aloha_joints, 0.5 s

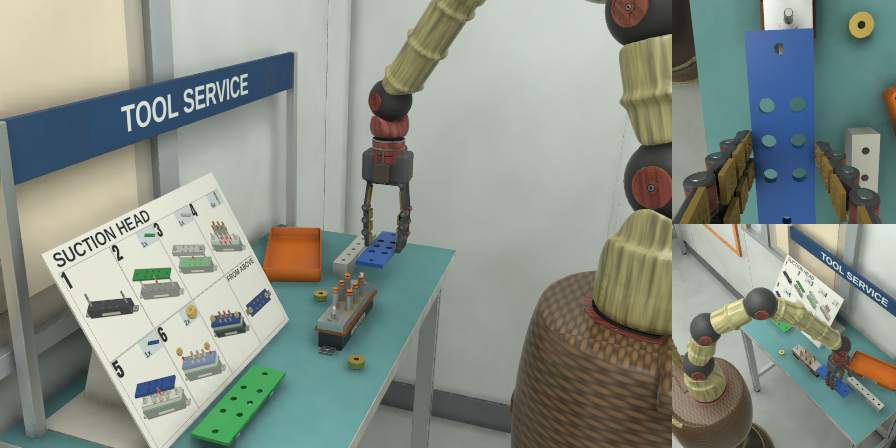R joints 27 19 34 88 1 40 -124, 537 -257 102, -2 1 -100, 99 12 -1, 53. Torso joints 251. Base. Camera 45 985 605, 41 -85 -34, -90 -44 3
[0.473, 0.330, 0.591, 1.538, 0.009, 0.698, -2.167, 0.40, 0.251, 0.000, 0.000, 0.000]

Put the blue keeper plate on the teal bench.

[0.544, 0.482, 0.618, 1.437, -0.002, 0.604, -2.230, 0.35, 0.251, 0.000, 0.000, 0.000]
